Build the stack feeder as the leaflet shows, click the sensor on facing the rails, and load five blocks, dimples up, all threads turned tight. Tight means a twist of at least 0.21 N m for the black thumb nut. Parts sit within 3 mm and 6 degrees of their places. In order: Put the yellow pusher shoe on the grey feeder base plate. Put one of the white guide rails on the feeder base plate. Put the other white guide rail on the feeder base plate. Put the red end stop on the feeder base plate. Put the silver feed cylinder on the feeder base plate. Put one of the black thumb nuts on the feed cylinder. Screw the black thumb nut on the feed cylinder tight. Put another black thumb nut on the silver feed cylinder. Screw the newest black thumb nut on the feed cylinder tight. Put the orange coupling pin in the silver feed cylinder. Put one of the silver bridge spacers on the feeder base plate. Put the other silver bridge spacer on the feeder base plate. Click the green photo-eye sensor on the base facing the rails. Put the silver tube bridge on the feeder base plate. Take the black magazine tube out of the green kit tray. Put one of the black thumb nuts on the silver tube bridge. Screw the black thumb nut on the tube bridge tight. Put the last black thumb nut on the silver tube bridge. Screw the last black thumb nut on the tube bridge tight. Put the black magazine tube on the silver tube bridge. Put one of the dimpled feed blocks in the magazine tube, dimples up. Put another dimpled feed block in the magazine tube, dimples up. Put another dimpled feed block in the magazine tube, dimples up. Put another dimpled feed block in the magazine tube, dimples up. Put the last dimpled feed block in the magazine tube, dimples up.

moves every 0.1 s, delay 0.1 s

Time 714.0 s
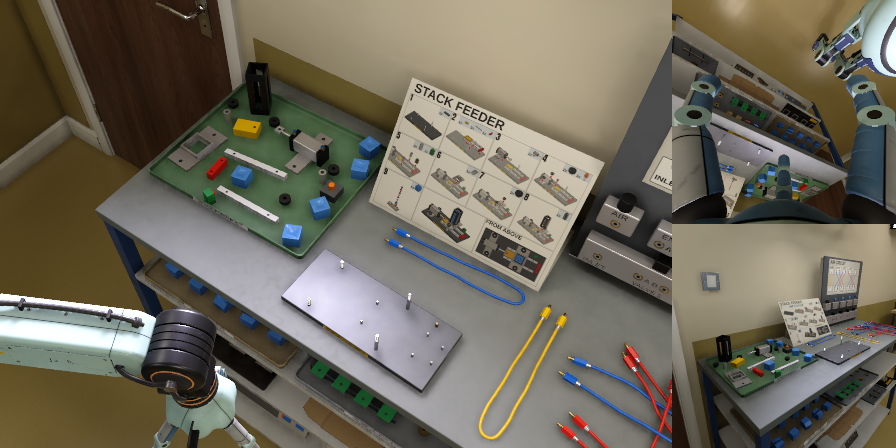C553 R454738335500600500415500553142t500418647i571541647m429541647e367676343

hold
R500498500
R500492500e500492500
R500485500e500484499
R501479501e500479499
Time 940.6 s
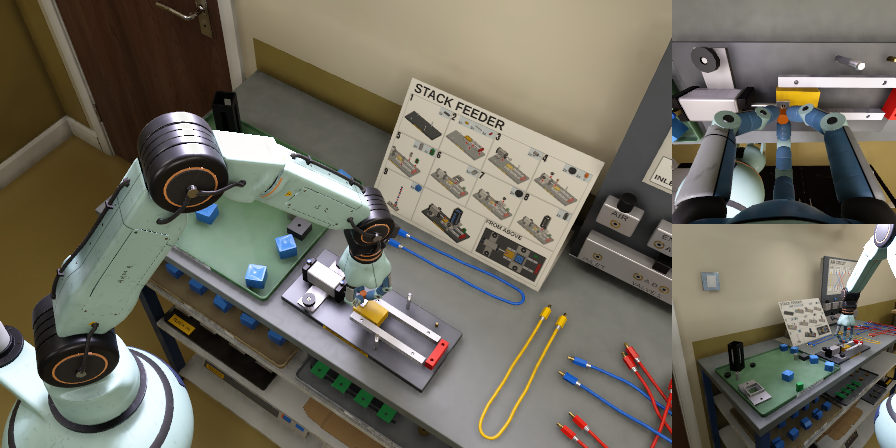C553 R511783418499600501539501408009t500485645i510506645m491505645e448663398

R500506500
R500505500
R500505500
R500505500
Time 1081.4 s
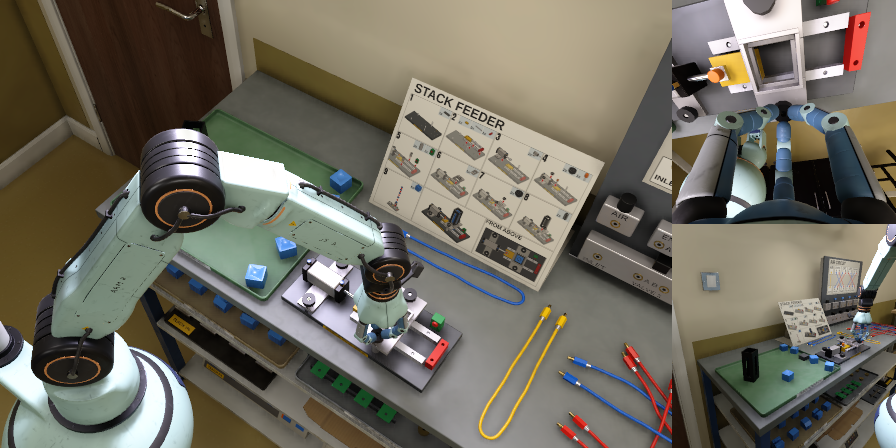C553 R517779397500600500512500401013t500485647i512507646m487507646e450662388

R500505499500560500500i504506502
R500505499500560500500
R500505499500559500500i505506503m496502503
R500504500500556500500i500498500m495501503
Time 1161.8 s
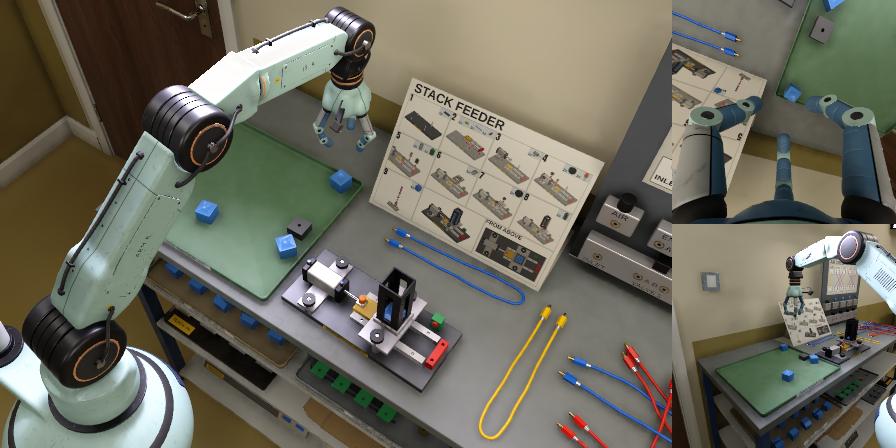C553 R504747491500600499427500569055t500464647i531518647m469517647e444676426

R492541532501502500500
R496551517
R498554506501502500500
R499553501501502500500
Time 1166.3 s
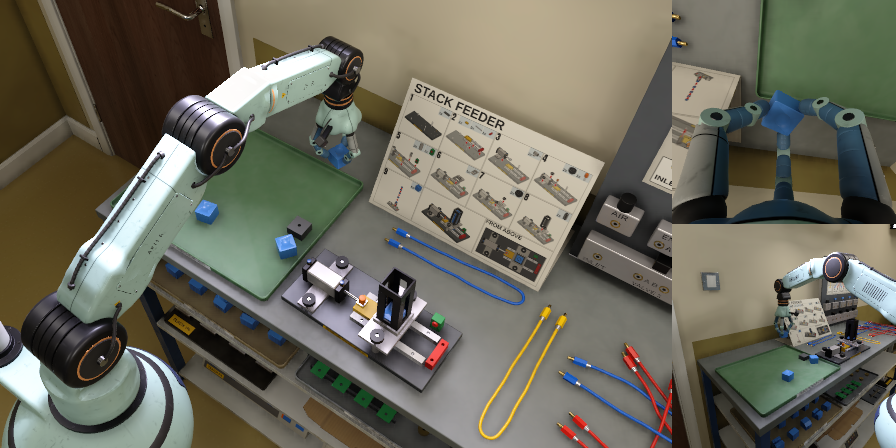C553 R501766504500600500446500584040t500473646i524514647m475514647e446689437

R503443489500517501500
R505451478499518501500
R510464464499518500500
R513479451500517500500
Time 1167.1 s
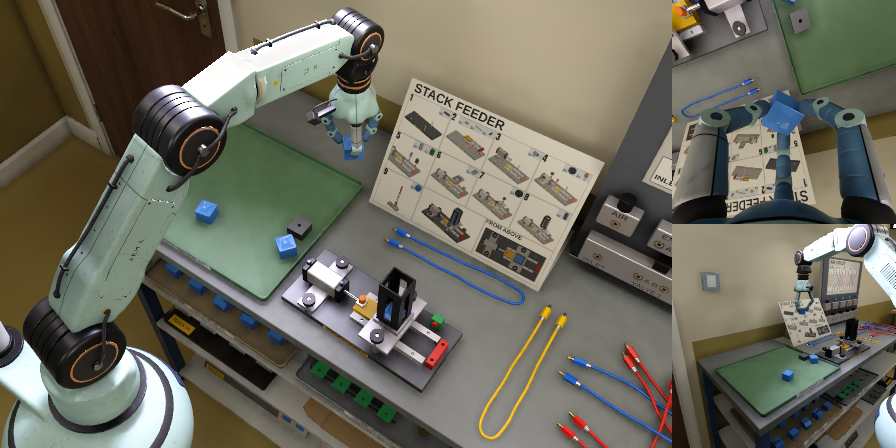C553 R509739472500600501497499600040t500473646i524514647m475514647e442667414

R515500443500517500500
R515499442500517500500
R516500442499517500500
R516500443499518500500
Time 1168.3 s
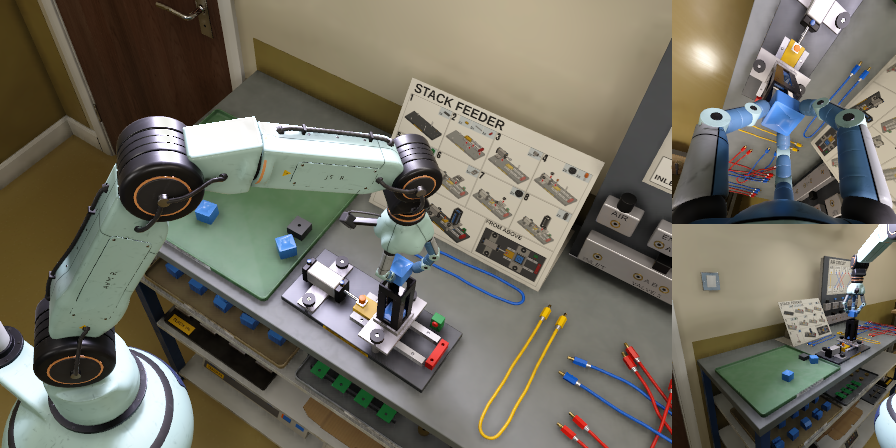C553 R526744409500600501560499580040t500473646i524514647m475514647e444658390

hold
hold
Rm511496496
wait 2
R500501500
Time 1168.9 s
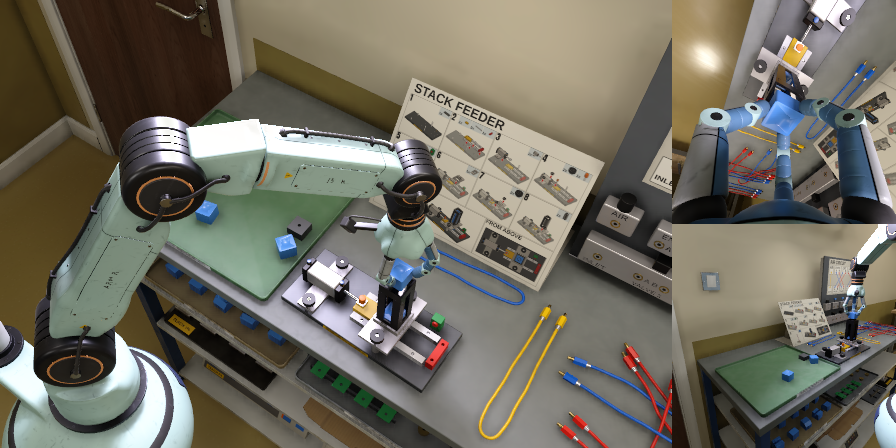C553 R526746408500600500560500580040t500473646i524514647m475514646e444658390

R501503500500498499500
R501504500
R501505500
R500506500
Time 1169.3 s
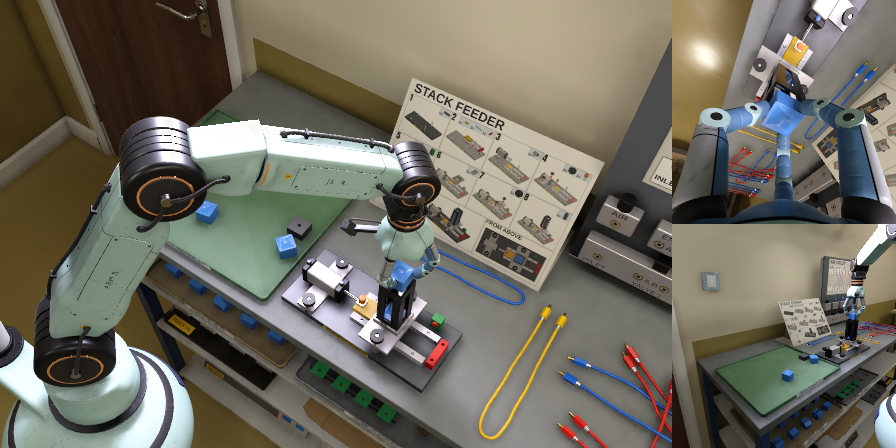C553 R526747408501600500559499581040t500473646i524514647m475514646e444659390

R500506500
R500505500
R500499500
hold
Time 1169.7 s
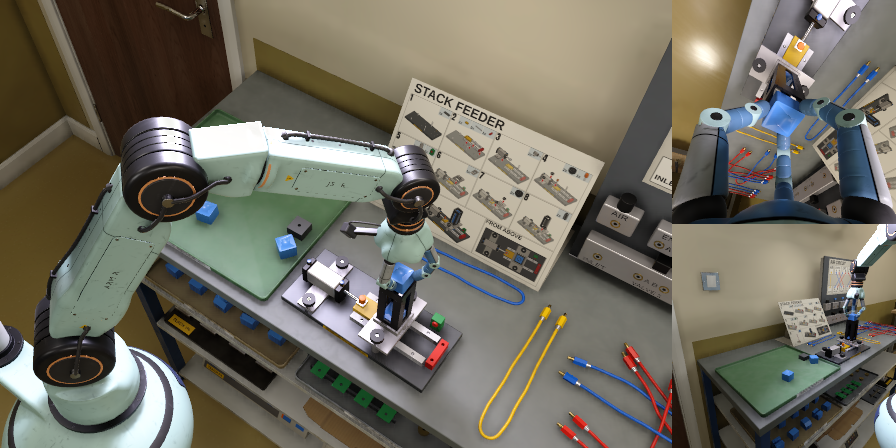C553 R526749408501600500559499581039t500474646i524515647m475514646e445659390

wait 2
R500500500
hold
R500499500
R500494500500501501500
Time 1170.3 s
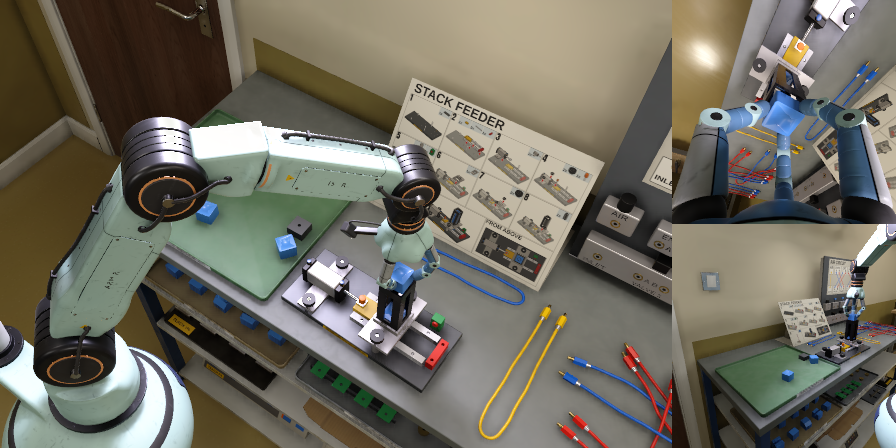C553 R526748408501600500559499581039t500474646i524515647m475514646e445659390

R500491500
R500494500t500505499m511497497
hold
hold
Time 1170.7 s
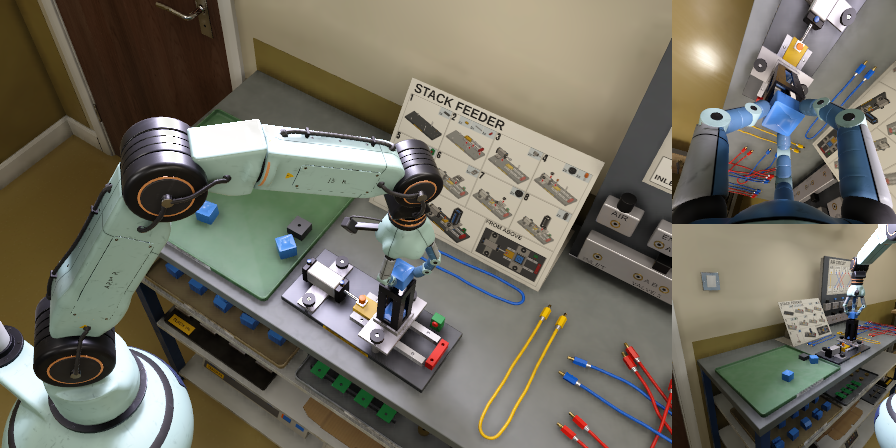C553 R526746408500600500560500580040t500474646i524515647m475514646e444658390

hold
hold
R499500500501500499500
R498501499503499495500
R497501498504497491500
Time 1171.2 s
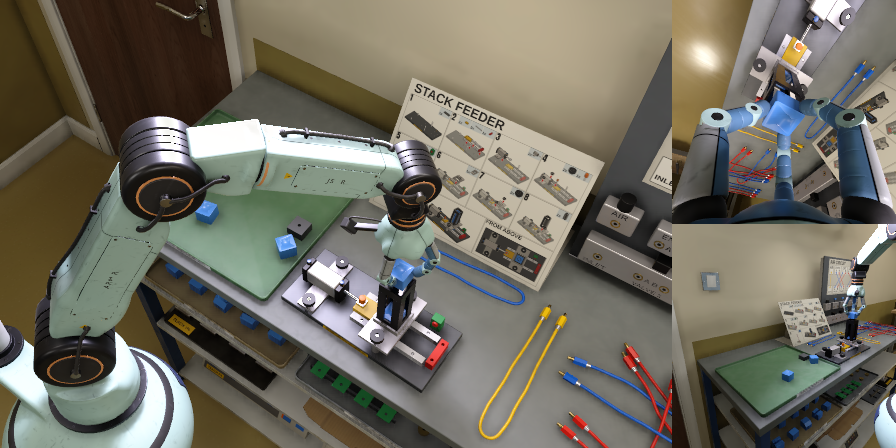C553 R526746408503600502559496581040t500474646i524515647m475514646e442657390

R496501498503498488500
R496502500502499489500
R498503501501500494500
R499503500
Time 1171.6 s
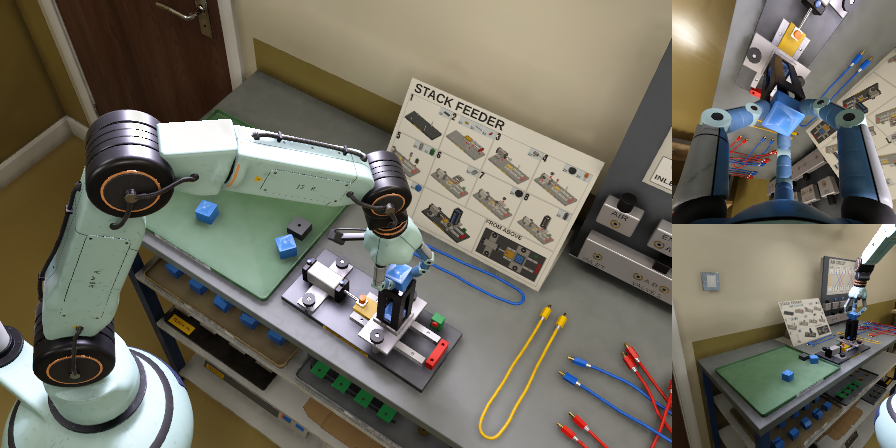C553 R525747408517598506556486582040t500474646i524515647m475514646e436653388

R497502499
R496500499
R497500500
hold
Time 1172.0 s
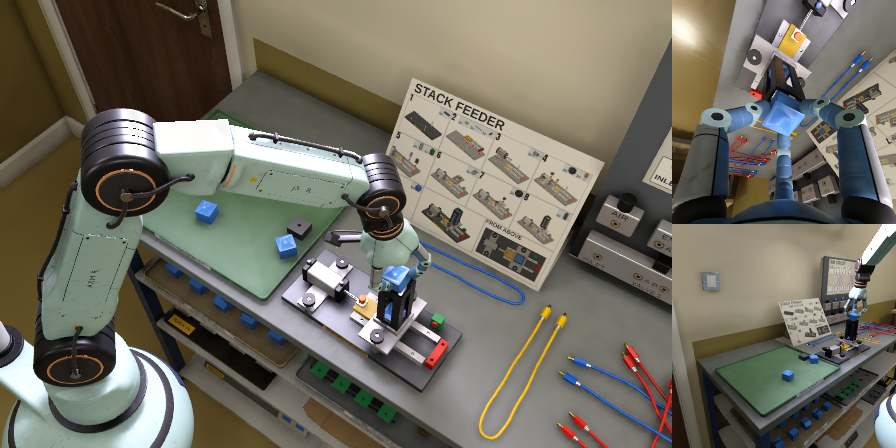C553 R524747408517598506556485581040t500474646i524515647m475514646e434653388

R502502500499500504500
R503504500499500508500
R504505501499500509500
R505505501498500510500
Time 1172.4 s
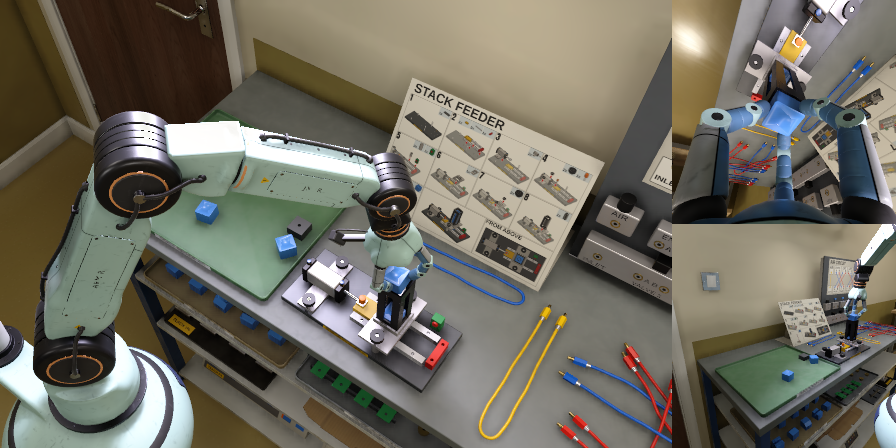C553 R524749408510599505557491581040t500474646i524515647m475514646e438654388

R504504500498500510500
R503505500499500507500
R502505500
R501504500
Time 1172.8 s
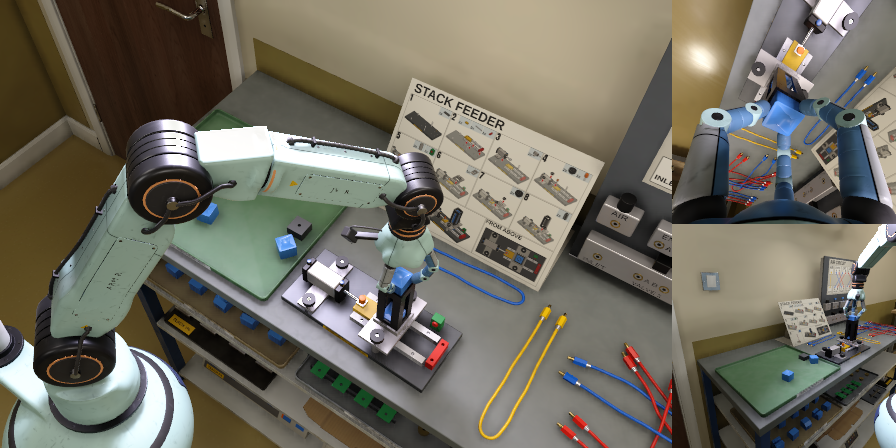C553 R526751408498600502558499582040t500474646i524515647m475514646e446660390

R500503500
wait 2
Ri490496496m510497497
Rt500502500i495498499m504499499
Rt500499500i501500500m499500500
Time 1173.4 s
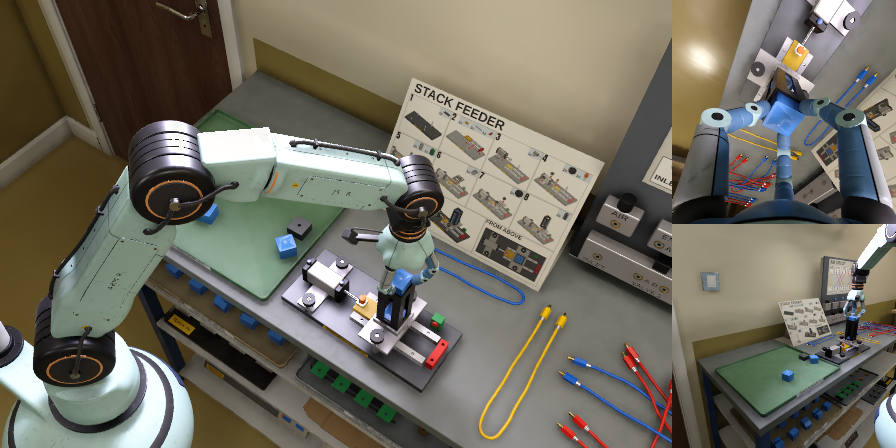C553 R526752408498600503558499582040t500474646i524515647m475514646e447660390

Rt500497500i502501500m498501500
Rt500495500i504502500m496502500
Rt500493500i505503500m494504500
hold
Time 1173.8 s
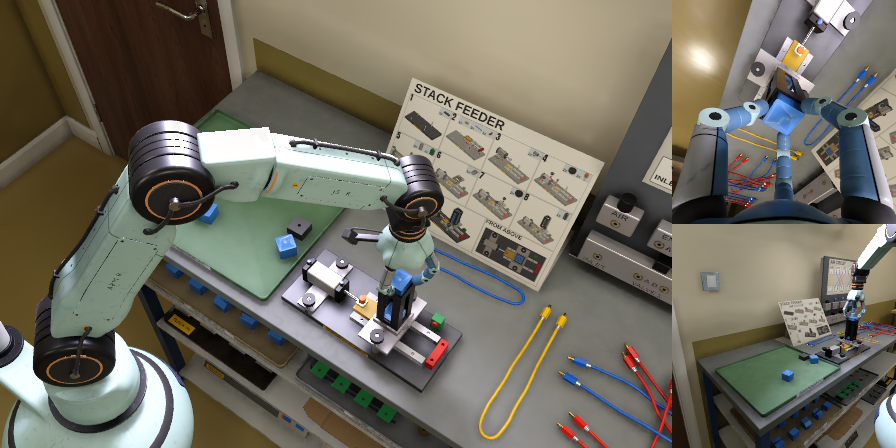C553 R526752408498600503558499582047t500469647i528516647m472516647e447660390

Ri502501500m499501500
hold
hold
R487487509500495500500t500499500i501500499m500501500
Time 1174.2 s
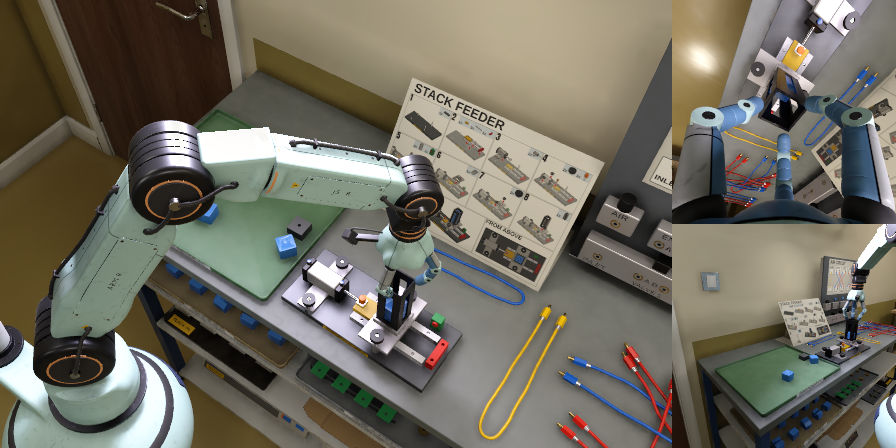C553 R526752408498600503558499582054t500465647i531518647m469517647e447660390

R474476519500490500500
R462481527500486499500
R455494532500483499500
R453499534500480500500
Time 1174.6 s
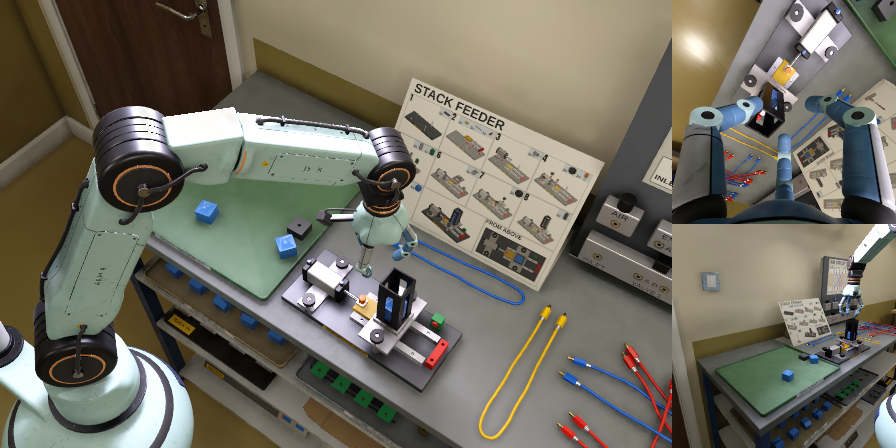C553 R511745419499600502540498592056t500464647i531518646m469518647e433653392

R453500534500480500500
R453500534500480500500
R452500534501480501500
R453500534501481501500
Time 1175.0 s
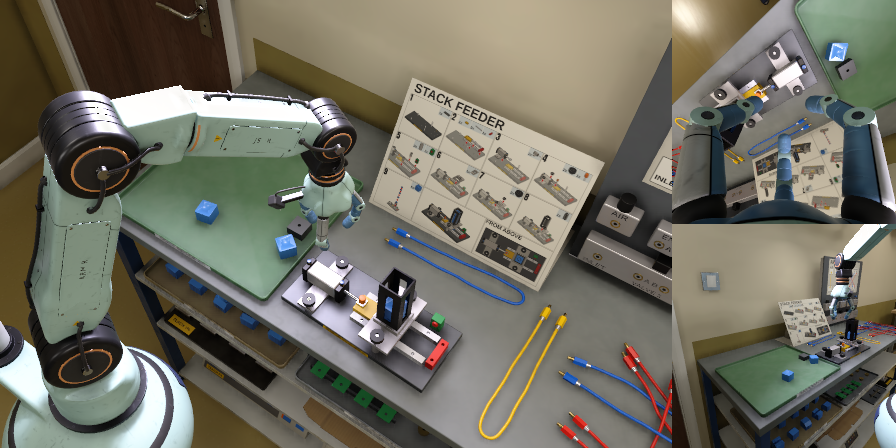C553 R490745434499600502510498599056t500464647i531518646m469518647e421649392

R452500534500480500500
R452500535500480500500
R452499535501480500500
R452499535501480501500
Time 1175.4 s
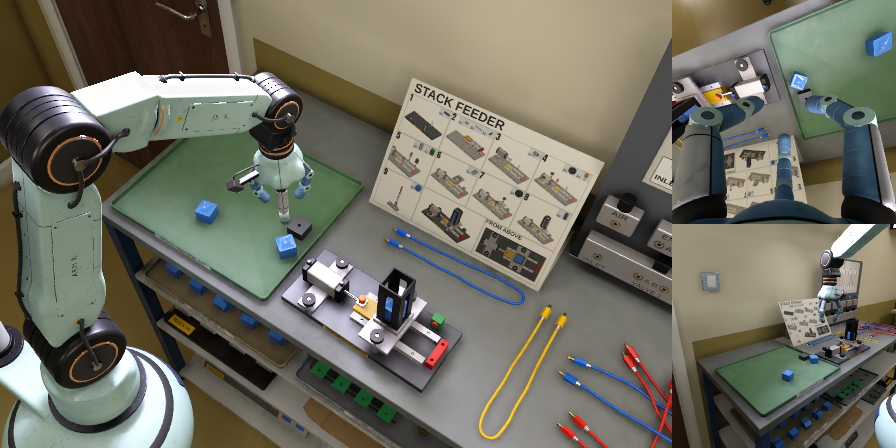C553 R469745450500600501480499598056t500464647i531518646m469518647e412647392

R452500534500480501500
R453500534500480500500
R453500535501480500500
R453500535501481501500
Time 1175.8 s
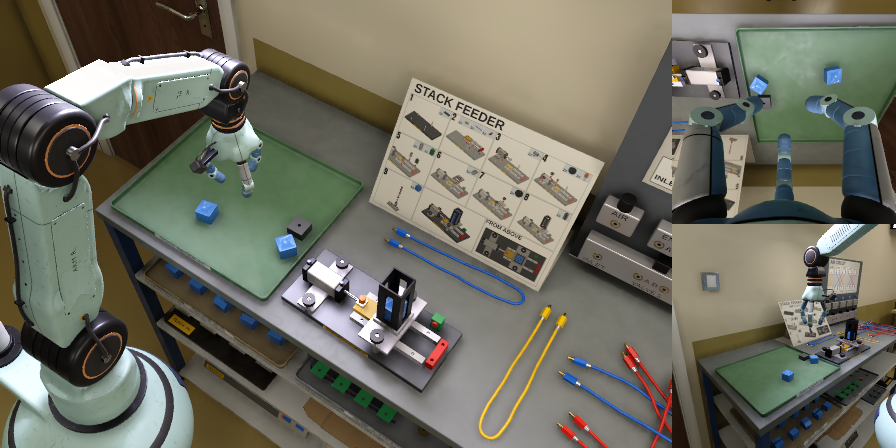C553 R448745464500600501451499587056t500464647i531518646m469518647e408646394

R453503535500480501500
R456515532500480501500
R462527529500480501500
R474542520500480500500
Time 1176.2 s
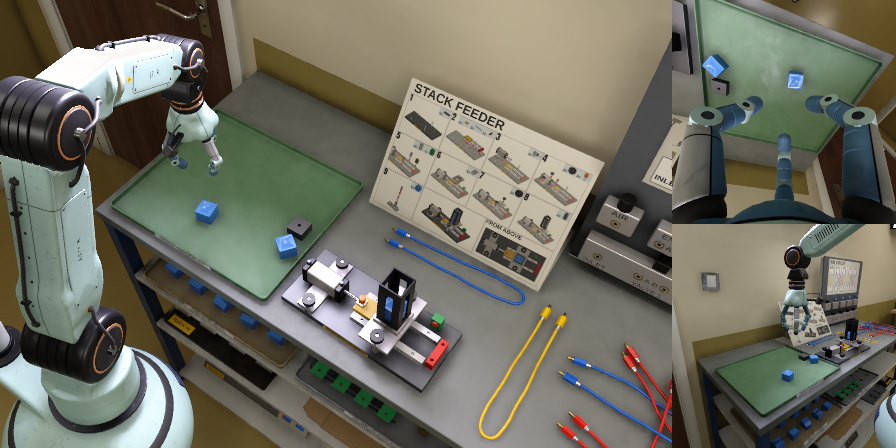C553 R430749477500600500430500571056t500464647i531518646m469518647e407648400

R487552511501481500500
R495557505501481501500
R500554502500483500500
R501545500500488500500
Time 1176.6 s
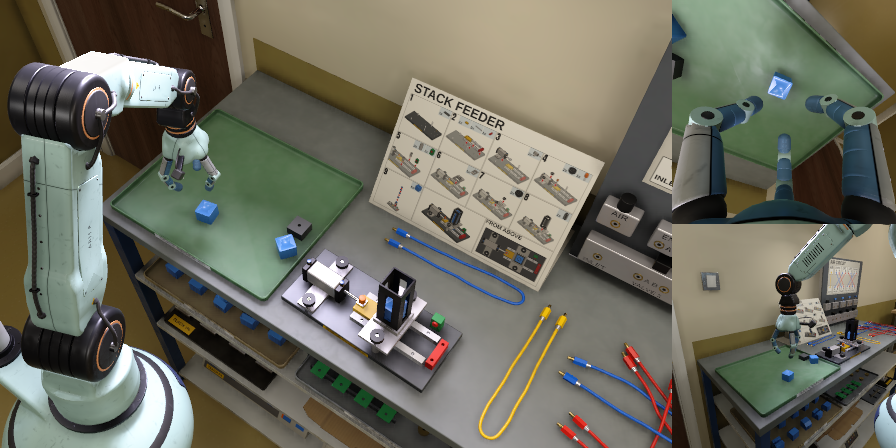C553 R425772481500600500412500548056t500464647i531518646m469518647e409653413

R500534500501493500500
R501519500
hold
hold
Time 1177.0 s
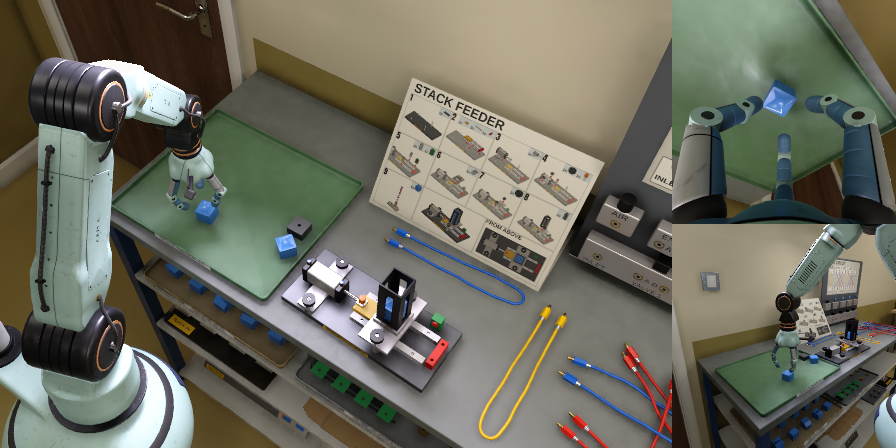C553 R425784481500600500408500540056t500464647i531518646m469518647e411658422

hold
hold
R500508500
R501515500
R501518500
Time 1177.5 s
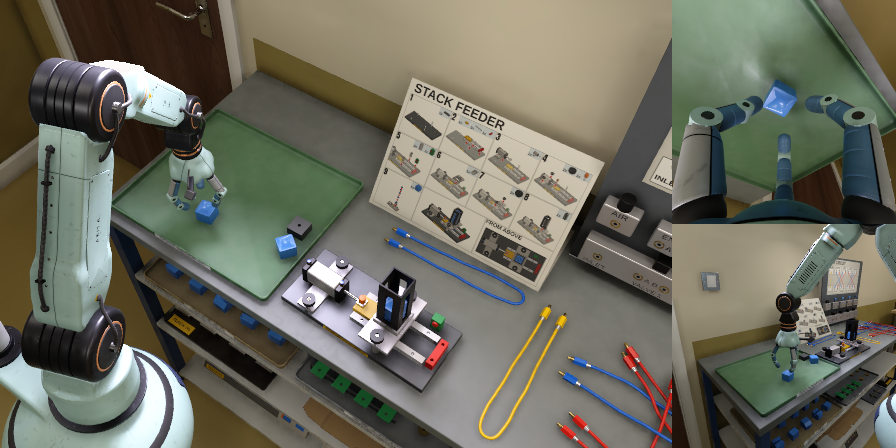C553 R425785481500600500408500540056t500464647i531518646m469518647e411659423

R501517500
R500513500
R500508500
hold
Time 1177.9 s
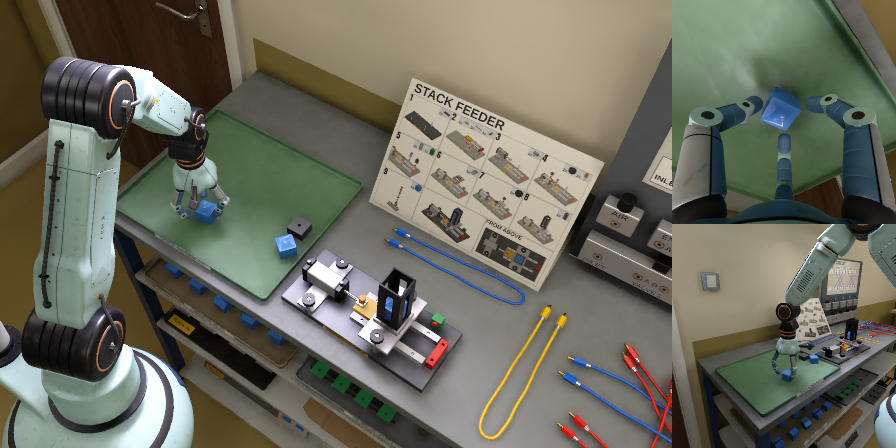C553 R425792481500600500408500540056t500464647i531518646m469518647e412662427

R500501500
hold
R500500500499499500500
hold
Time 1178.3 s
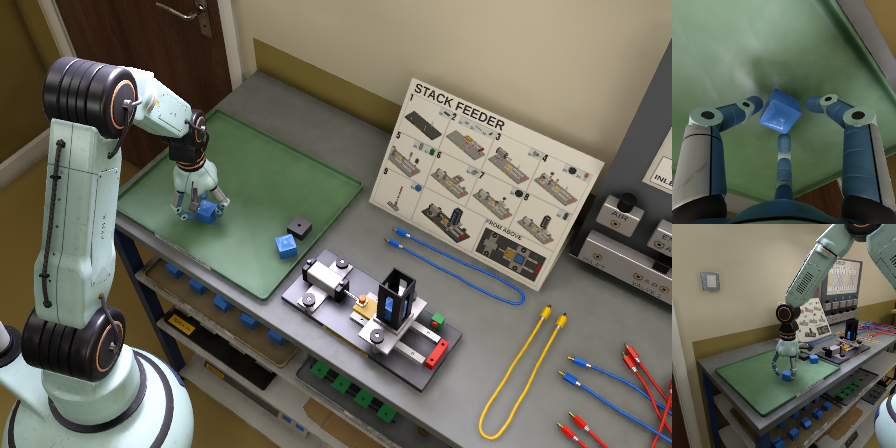C553 R425793481500600500408500540056t500464647i531518646m469518647e412662428

R500500500500500500500
Rt500506500i495498500m505497500
Rt500512500i490495500m510494500
Rt500512500i490494500m510494500
Rt500504500i490494500m510493500
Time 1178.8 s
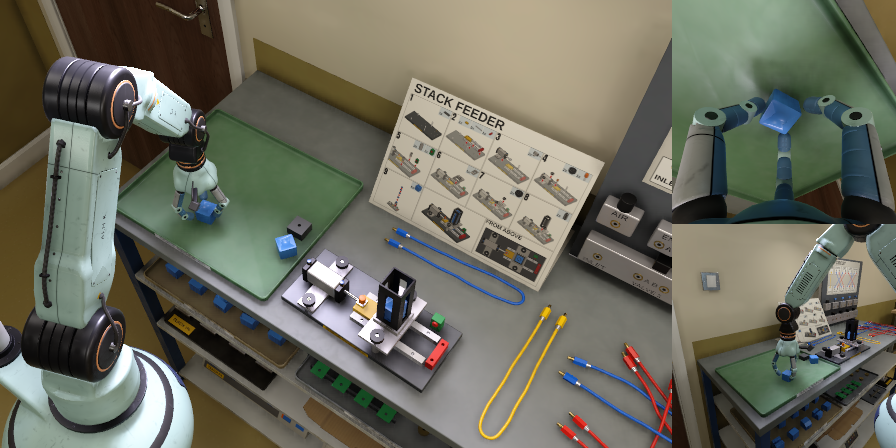C553 R425793481500600500408500539046t500470647i527516646m473516647e412663428

Rt500502499i497498499m503498499
Rt500506497i493497497m507496496
Rt500509496i491496495m510495494
Ri491496496m510495496
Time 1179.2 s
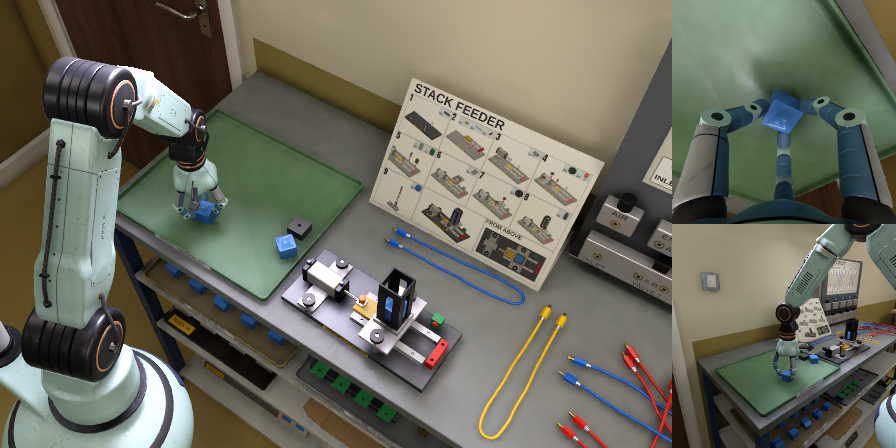C553 R425793481500600500408500539040t500473647i525514647m475514647e412663428

hold
Rt500506498
hold
R500496500
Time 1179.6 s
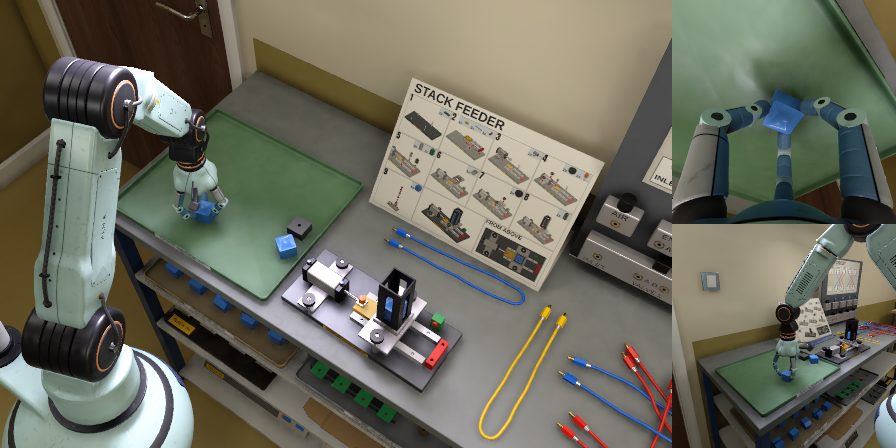C553 R425793481500600500408500539040t500474646i525515646m475515647e412663428

R500475500500503500500
R500451500500507500500
R500441499500512500500
R500441499500516500500
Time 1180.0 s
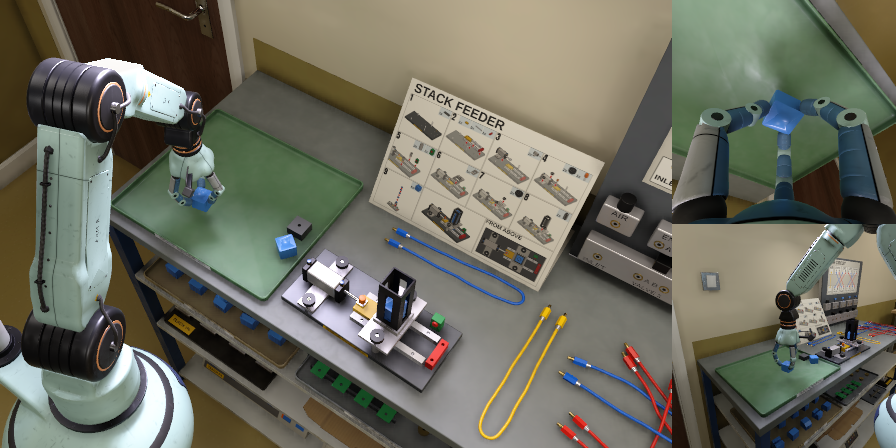C553 R425775481500600500413500549040t500474646i525515646m475515647e410655417

R500441500500519500500
R502442499499519501500
R509444493499519501500
R518451487500519500500
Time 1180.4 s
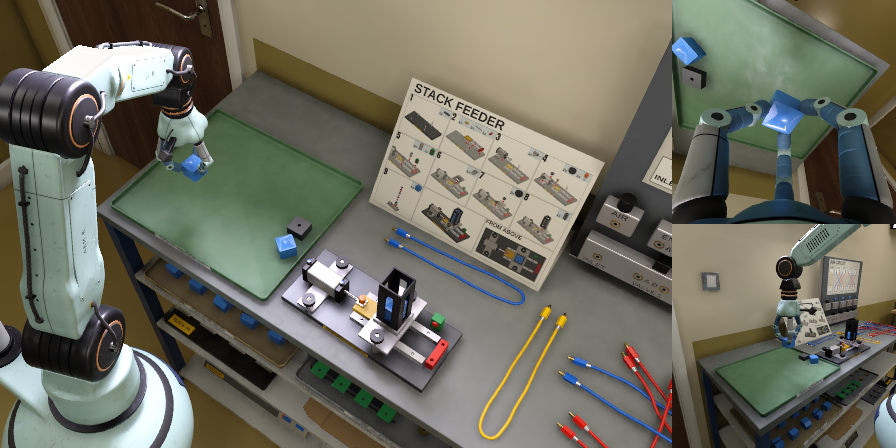C553 R426753481500600500427500569040t500474646i525515646m475515647e407650407

R531464478500519500500
R542479470499519500500
R547491467499519500500
R548498466499519500500
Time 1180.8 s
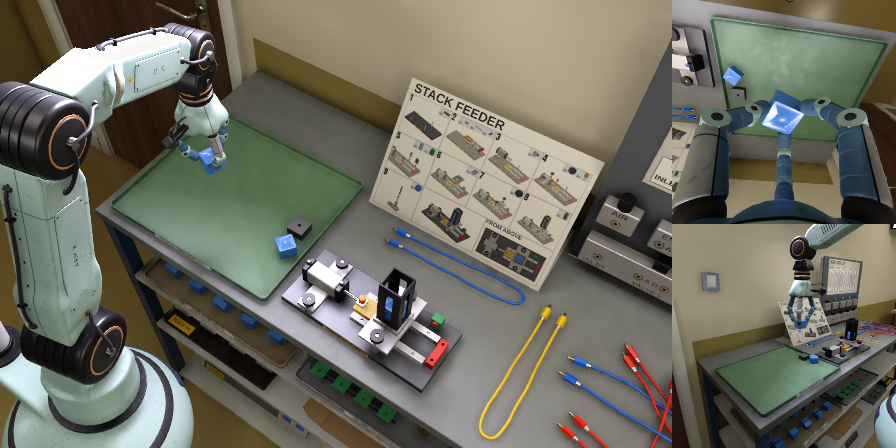C553 R443739468500600501453499589040t500474646i525515646m475515647e407646394

R548501465499519500500
R549501465500519499500
R549501466500519499500
R549501465499519499500
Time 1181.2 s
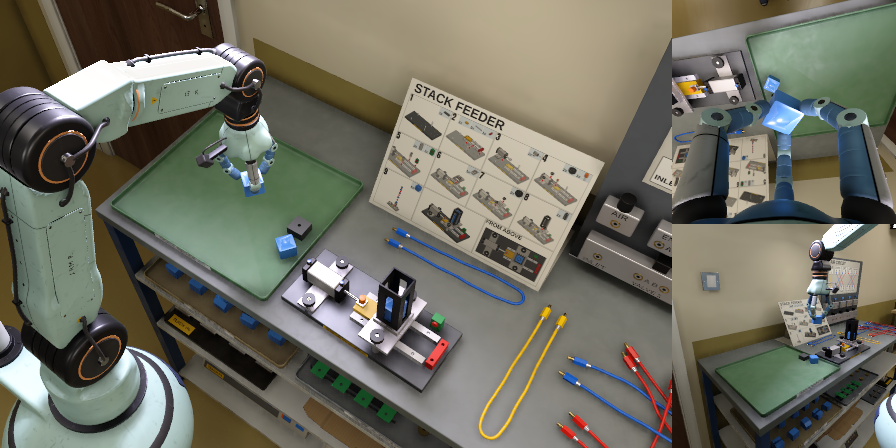C553 R462739455499600501477499597040t500474646i525515646m475515647e409646391

R549501465499519499500
R548500466499519499500
R548501466499519499500m510496496
R549501465499519499500
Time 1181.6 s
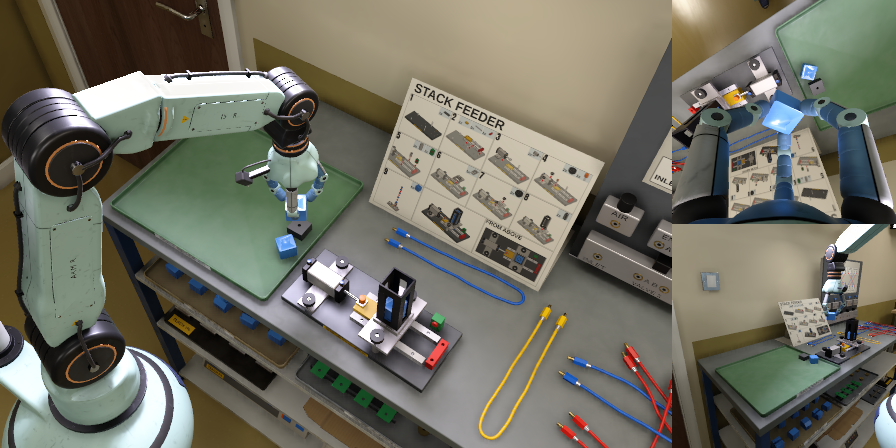C553 R486739437499600501510499599040t500474646i525515646m475515647e417647391

R549501465499518500500
R549501465499518499500
R549502466499519499500
R549501465500519499500
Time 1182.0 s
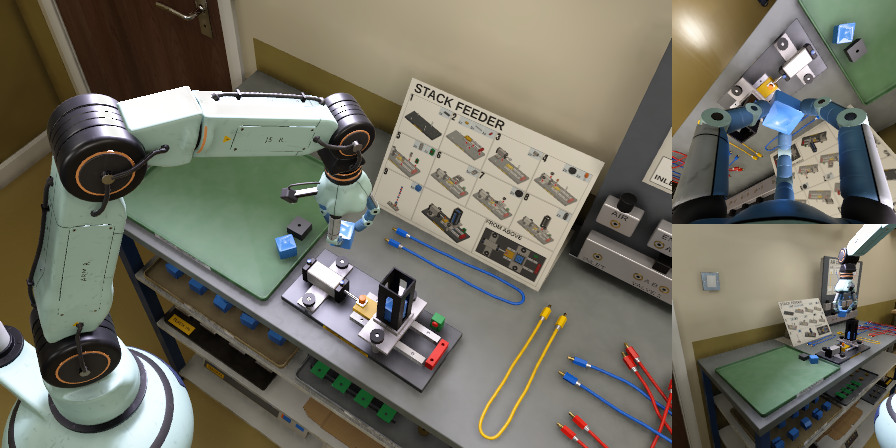C553 R507739422499600500538500592040t500474646i525515646m476515646e429651392

R547502466500518499500
R544504468499517499500i490496496
R531513479499512499500
R515521490500507499500
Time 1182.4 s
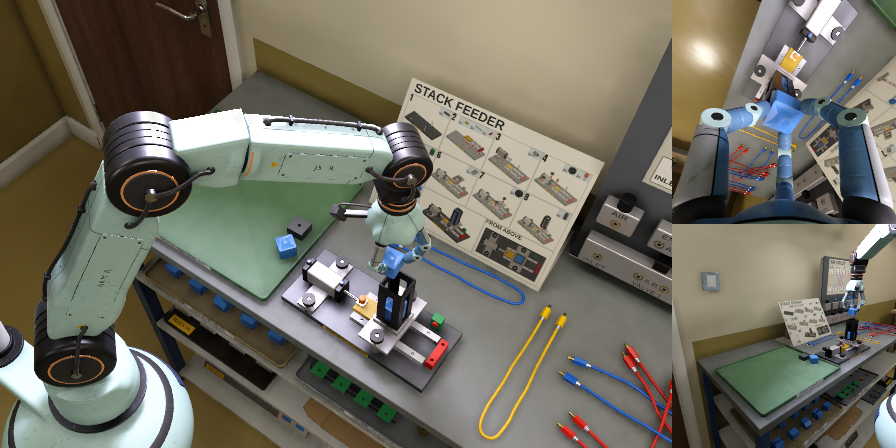C553 R523740410499600500558500582040t500474646i525515646m476515646e440656390

R505516496
hold
hold
hold
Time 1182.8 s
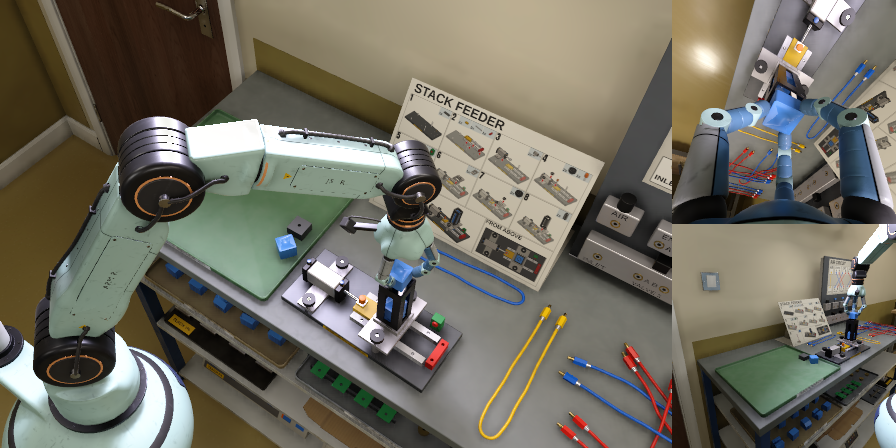C553 R526745408500600500561499579040t500474646i525515646m476515646e444658390

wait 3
R500501500
R501504501500502501500
R501505501
R501505500
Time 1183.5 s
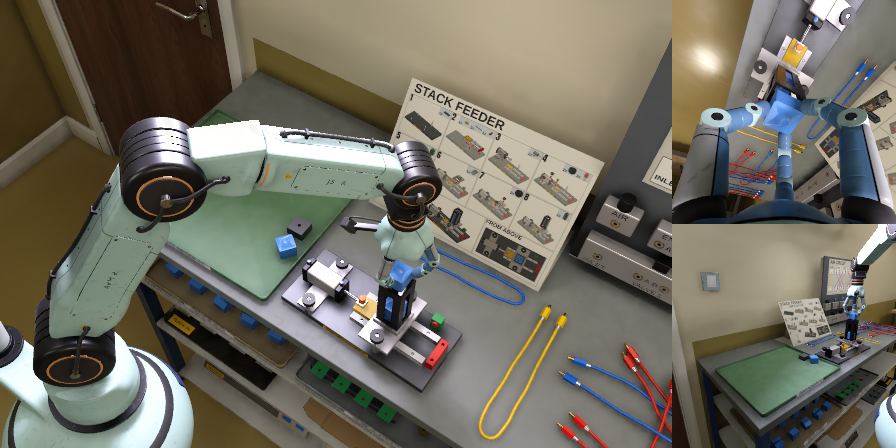C553 R526747408499600500562500578040t500474646i525515646m476515646e445659390

R500505500
R500506500
R500506500
R500505500i490497497
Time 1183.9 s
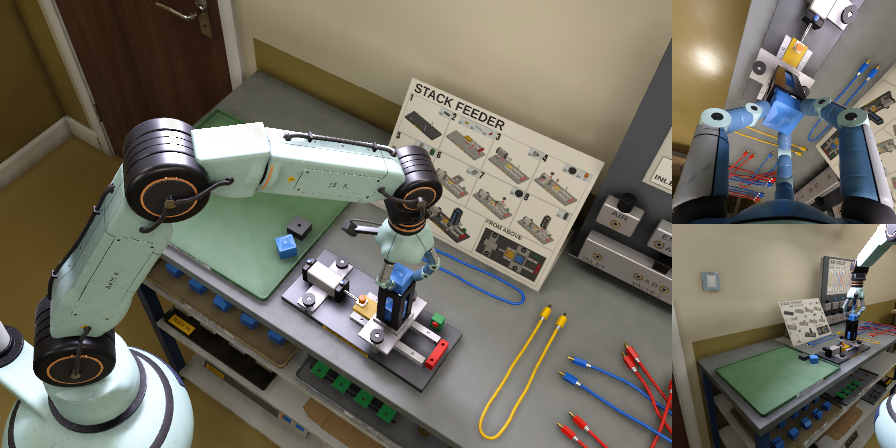C553 R526749408499600500562500578040t500474646i525515646m476515646e445659390

R500505500
R500506500
R500505500
hold
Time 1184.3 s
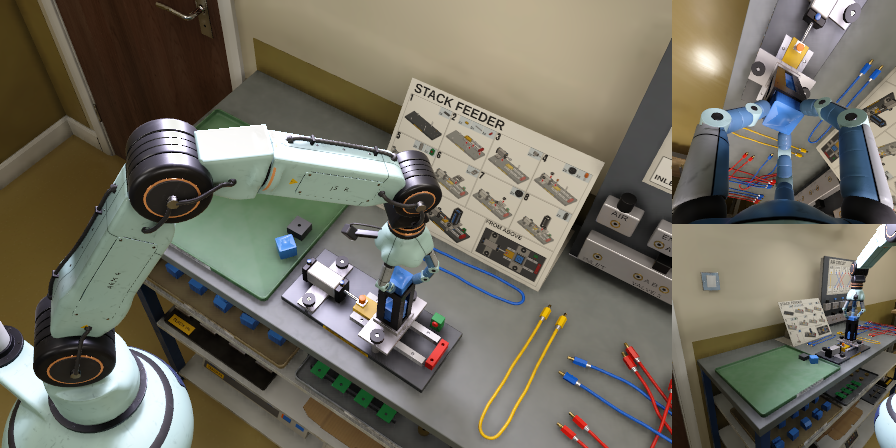C553 R526752408499600500562500578040t500474646i525515646m476515646e446660391

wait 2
Rt500503499i494498498m506497498
Rt500501500i499500500m501499500
Rt500498500i502501500m499501500
Rt500496500i503502500m497502500
Rt500493500i505503500m495503500
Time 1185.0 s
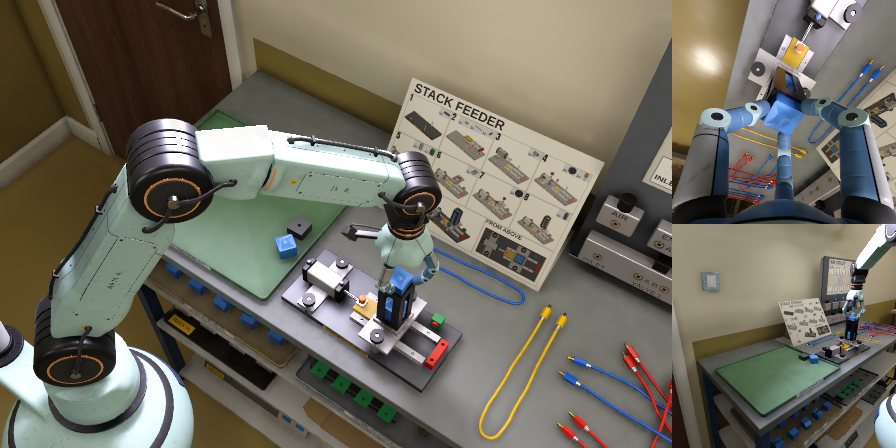C553 R526752408499600500562500578043t500472647i527516646m474516647e446660391

Rt500494500i505502500
Rt500496500i502500500m498501500
hold
hold
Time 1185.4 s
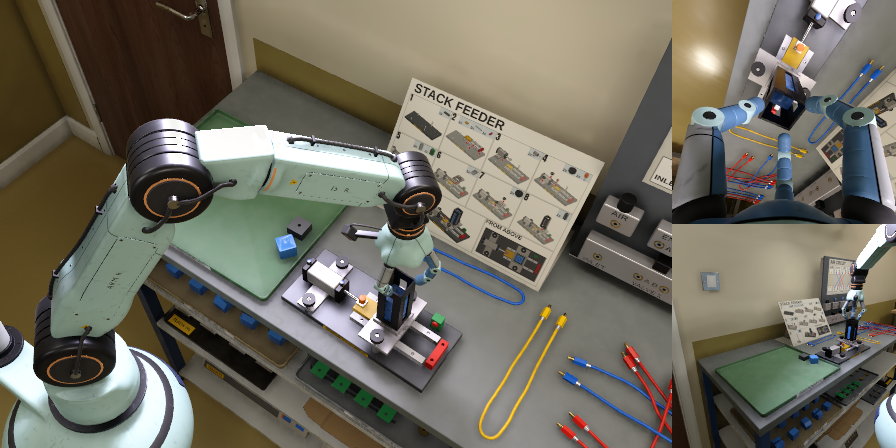C553 R526752408499600500562500578054t500465647i531518646m470518647e446660391

hold
R489487509500492500500t500499500i501500500m499500500
R478476519500482500500
R469482526500472500500t500499500
R463495531500466500500
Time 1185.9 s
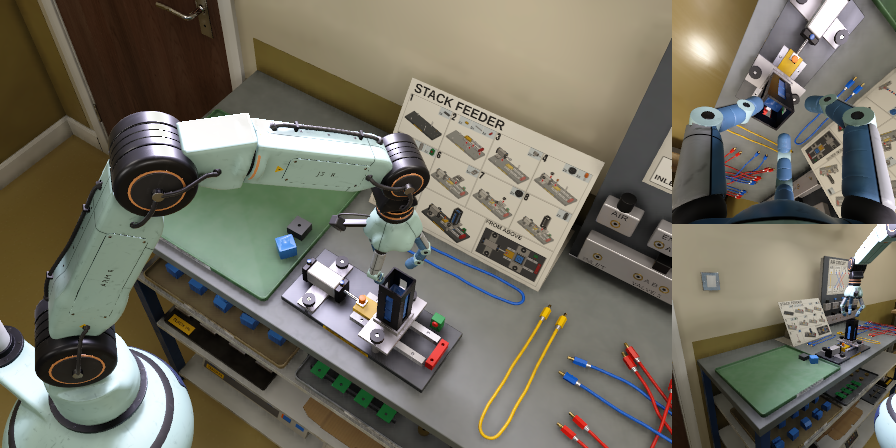C553 R517745415500600500540500592055t500465647i531517646m469518647e438655392

R462500533500463500500
R462500533500463501500
R461499534500462501500
R460500534500462500500
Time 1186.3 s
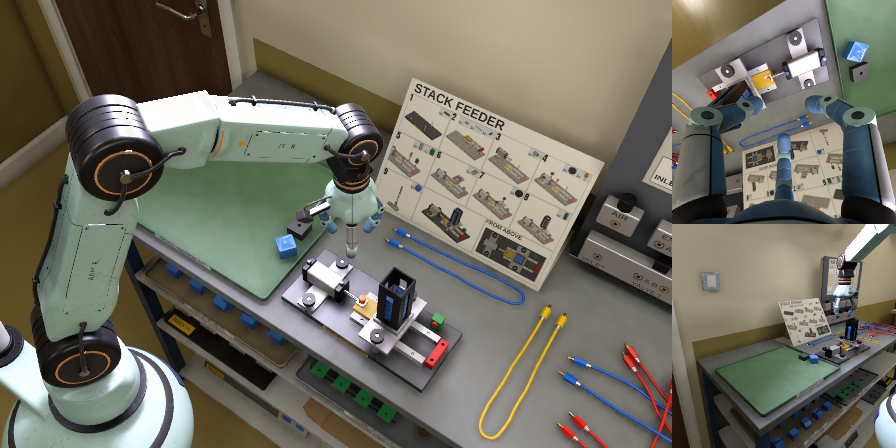C553 R503745428500600500491500600055t500464647i531517646m469518647e430652394

R460500534501462500500
R461500534501462501500
R462502533500462501500
R462506532500463500500
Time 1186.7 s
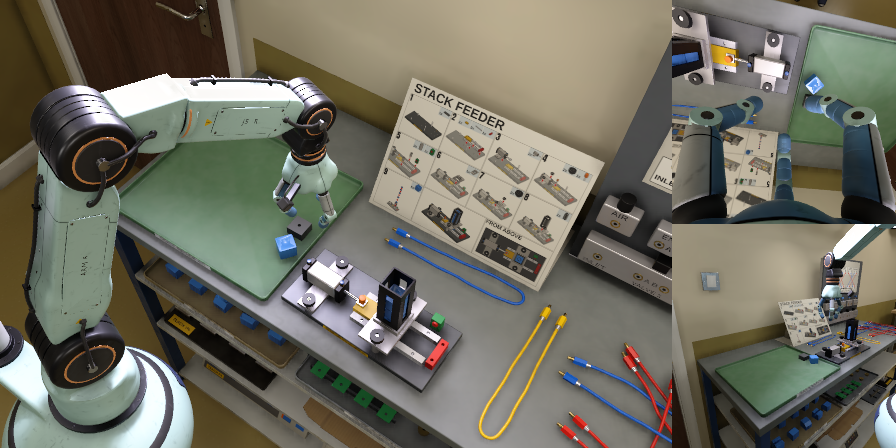C553 R485745443500600500437500578055t500464647i531518646m469518647e421649395

R466517529501463500500
R472530524501463501500
R483541516500462501500
R492548508500462500500
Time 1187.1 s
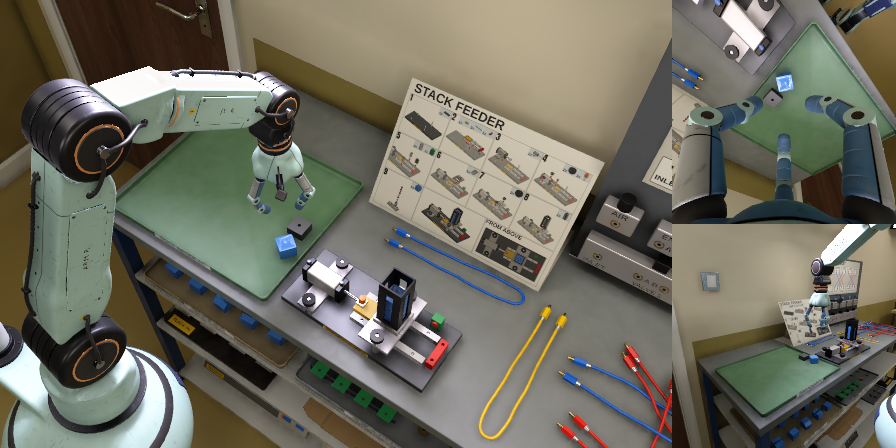C553 R471757456500600499403500524056t500464647i531518646m469518647e420651401

R497551503501463500500
R499549500501465500500
R500544499501473500500
R501535500500485500500
